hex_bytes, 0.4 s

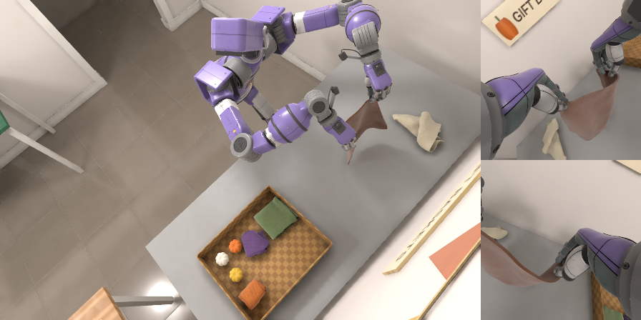R 199 1013 530, 17 98 14, 63 0 -78, 11, tips 15 33 124, 20 57 125, 4 62 125, -13 61 122. L 301 945 651, 4 100 -9, -42 10 90, 0, tips 16 -42 125, 23 -54 127, 3 -49 126, -13 -47 122. Base. Camera 1311, -17 89 42, 98 19 0

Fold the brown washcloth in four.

7437E688181A9F17BCBDE7F881A7FE8088197F780C80B8017FB8288048807E375F8567FA690FFF800800800800800800800800800800800800800800800
